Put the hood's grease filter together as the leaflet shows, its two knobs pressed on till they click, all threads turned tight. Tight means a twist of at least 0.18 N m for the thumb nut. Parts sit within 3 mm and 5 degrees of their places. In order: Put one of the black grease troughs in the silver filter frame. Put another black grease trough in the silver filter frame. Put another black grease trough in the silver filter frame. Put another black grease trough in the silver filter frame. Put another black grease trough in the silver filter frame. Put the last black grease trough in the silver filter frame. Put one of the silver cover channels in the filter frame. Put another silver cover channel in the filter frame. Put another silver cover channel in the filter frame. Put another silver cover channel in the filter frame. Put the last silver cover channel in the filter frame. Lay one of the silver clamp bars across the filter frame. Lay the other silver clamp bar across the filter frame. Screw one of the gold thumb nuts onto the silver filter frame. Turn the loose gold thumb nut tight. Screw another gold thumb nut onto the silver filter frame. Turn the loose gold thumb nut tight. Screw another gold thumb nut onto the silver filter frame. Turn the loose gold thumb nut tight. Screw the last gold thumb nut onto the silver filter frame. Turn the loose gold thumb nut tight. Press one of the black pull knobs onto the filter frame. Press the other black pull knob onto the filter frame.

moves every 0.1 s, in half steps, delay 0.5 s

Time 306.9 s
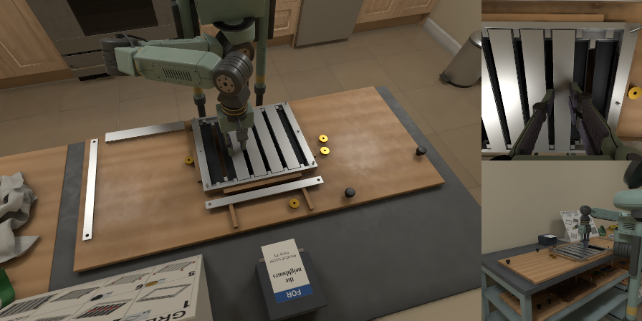C557 R498652368501600498403500476026e421610412

hold
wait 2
R500498500
R500488500
R498476500498502500506
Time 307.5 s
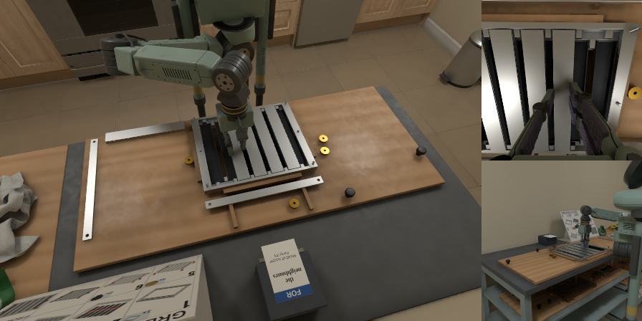C557 R498652368501600497403500476030e420611412

R476466505500514500500
R448464513502530500500
R420474520500546498500
R401490524500560498500
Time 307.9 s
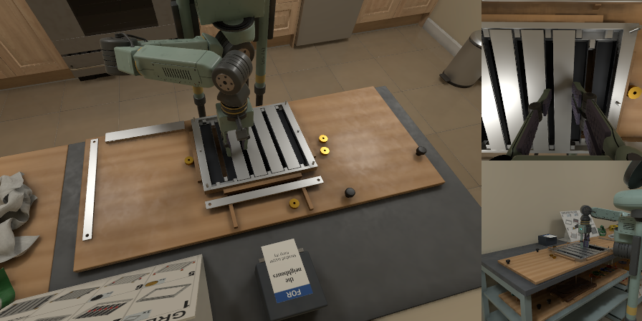C557 R498651368501600497403500476036e420610412

R394498526502566498500
R392500526502566500500
R392500526502566500500
R392502526502566500500
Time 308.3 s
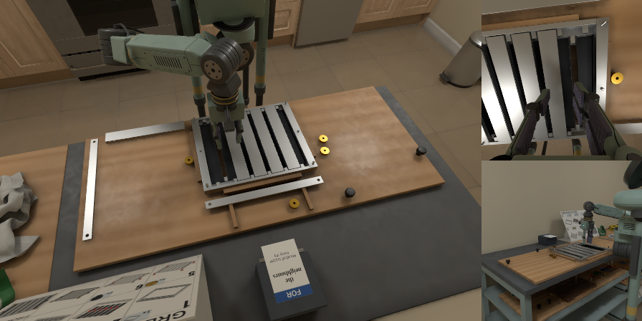C557 R487644370501600497400501496042e416607423

R390502526504566501500
R392500526502564500500e507476590
R392500526502566500500e516464587
R394500526502564500500
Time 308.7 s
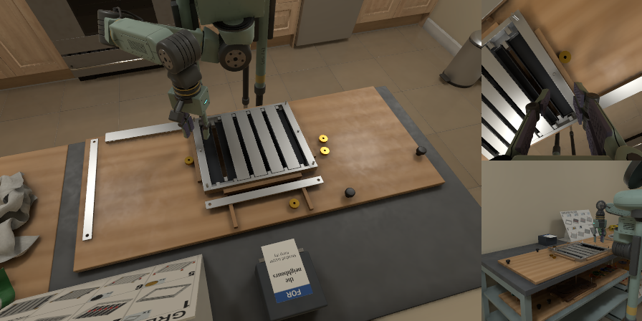C557 R465644376501600497410502544042e410608445

R399500523502560500500
R410500520502554500500e497520532
R440500514502538502500e491530512
R474500505500516502500
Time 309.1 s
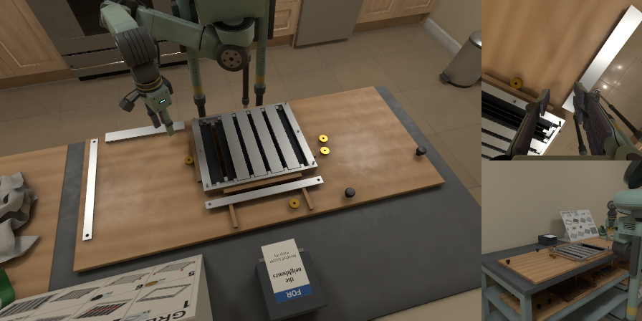C557 R441644381501600499442501582042e410604465

R494500501
hold
hold
R502500498500500500500
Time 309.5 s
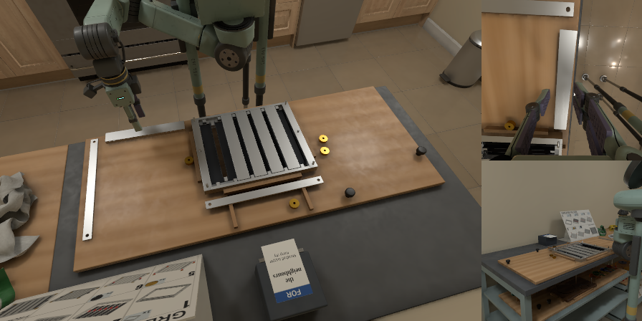C557 R422644386501600500478500597042e410607472

hold
R500502500
R500520500e494516499
R500544498e488538497
R502554498e488542497
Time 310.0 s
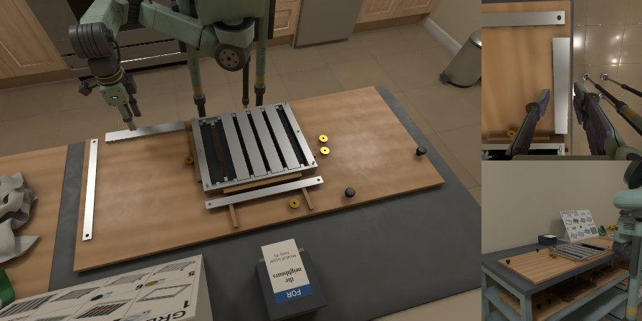C557 R422644386500600499479501598042e410607473

R502550498
R500532500
hold
hold
